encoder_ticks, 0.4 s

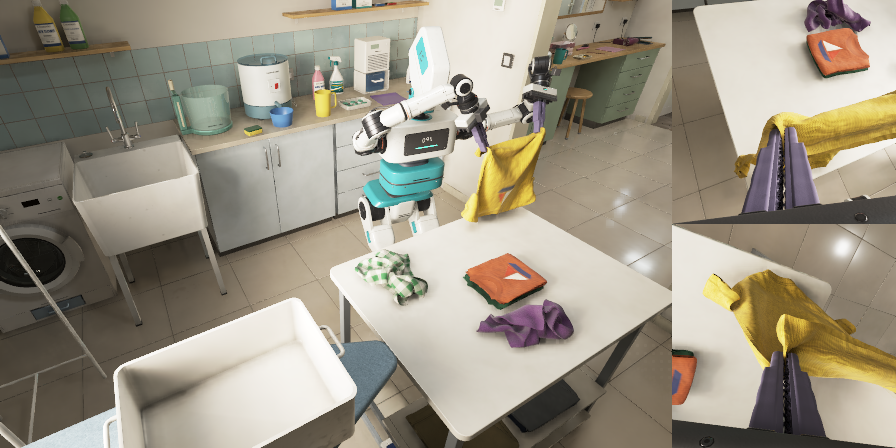R joints 124 14 -78 83 -57 83 -122, 393 91 353, 9 47 -88, -39 83 41, 3. L joints 139 85 -77 112 -64 106 -140, 351 361 363, 56 -27 -79, -7 -96 28, 3. Torso joints 260. Base. Camera 1493 -814 952, -78 24 -57, 31 95 -3
3459,2207,1162,2993,1395,2992,656,3,3630,3014,1167,3322,1315,3249,458,3,260,0,0,2048

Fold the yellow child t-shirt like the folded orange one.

3457,2167,1115,2927,1340,2973,598,1,3576,2969,1137,3290,1228,3209,430,0,259,0,0,2048
